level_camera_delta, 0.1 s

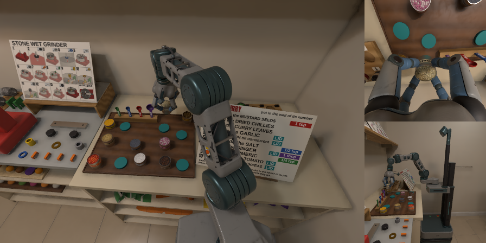R -77 551 610, -1 99 15, -63 -12 77, 46, tips 0 -32 157, 33 0 157, 0 33 157, -31 0 157. Base. Head 5 48. Camera 1566, 0 74 67, 100 0 0

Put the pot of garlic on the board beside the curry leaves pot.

R548500529500505499485t500514495i478500491m500478491r521500491 B500500500 E499500
